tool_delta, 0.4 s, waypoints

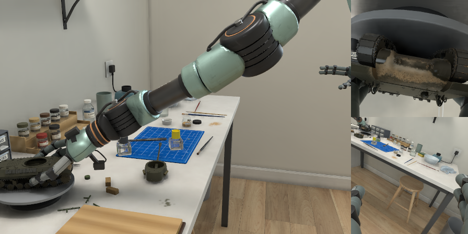R 672 263 1492, -98 15 -15, -20 -33 92, 126, tips 0 -75 146, 12 74 147, -12 74 147. L -313 345 740, -85 52 -9, 18 12 -98, 64, tips 0 41 145, 12 -34 146, -12 -47 147. Camera 1162, 0 28 96, 100 0 0

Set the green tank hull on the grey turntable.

R500500500500500500500 L500500500500500500507t500504500i500496500m500496500
